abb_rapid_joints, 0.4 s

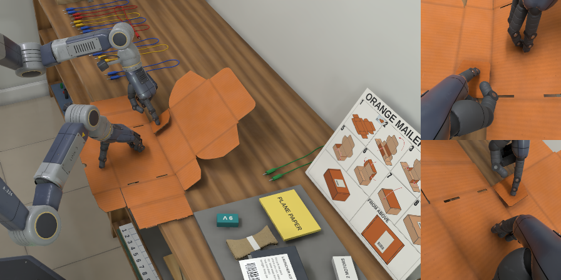R joints 0 36 -59 88 16 -73 25, 448 108 817, -1 -1 -100, 79 61 -1, 96, tips 15 -12 123, 21 106 124, 4 107 125, -13 107 122, -28 104 102. L joints 51 50 -57 78 56 -88 -36, 516 286 844, -18 18 -97, -67 70 25, 0, tips 37 -81 84, 23 -140 101, 5 -40 64, -10 -38 59, -22 -37 55. Torso joints 555. Base. Camera 451 -1116 1925, 16 74 -65, 98 -18 4
T_ROB_R: MoveAbsJ [0.4,36.2,-59.4,88.0,16.3,-73.0,25.5], vmax, fine, tool0;
T_ROB_R: g_MoveTo 96.0;
T_ROB_R: Set_thumb [15.1,-12.3,122.8];
T_ROB_R: Set_index [21.1,105.7,124.2];
T_ROB_R: Set_middle [3.9,106.9,124.6];
T_ROB_R: Set_ring [-12.5,106.7,121.6];
T_ROB_R: Set_little [-28.1,104.4,102.2];
T_ROB_L: MoveAbsJ [50.5,50.1,-57.1,78.5,55.7,-88.5,-36.3], vmax, fine, tool0;
T_ROB_L: g_MoveTo 0.0;
T_ROB_L: Set_thumb [36.8,-81.2,84.2];
T_ROB_L: Set_index [23.2,-139.9,101.1];
T_ROB_L: Set_middle [5.0,-39.8,64.1];
T_ROB_L: Set_ring [-9.7,-37.9,58.8];
T_ROB_L: Set_little [-21.5,-37.1,54.7];
Set_torso [555.2];
Set_base [0.0,0.0,0.0];

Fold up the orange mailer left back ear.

T_ROB_R: MoveAbsJ [-0.3,36.8,-59.1,85.9,17.7,-73.4,25.2], vmax, fine, tool0;
T_ROB_R: Set_thumb [15.5,-12.0,123.1];
T_ROB_R: Set_index [21.1,105.6,124.3];
T_ROB_R: Set_middle [3.9,111.9,125.6];
T_ROB_R: Set_ring [-12.6,106.7,121.6];
T_ROB_R: Set_little [-28.2,104.3,102.2];
T_ROB_L: MoveAbsJ [53.7,49.5,-56.7,82.6,56.0,-91.6,-36.2], vmax, fine, tool0;
T_ROB_L: g_MoveTo 0.5;
T_ROB_L: Set_thumb [36.8,-81.1,84.1];
T_ROB_L: Set_index [30.5,-143.1,96.6];
T_ROB_L: Set_ring [-9.5,-37.8,58.9];
T_ROB_L: Set_little [-21.3,-37.1,54.6];
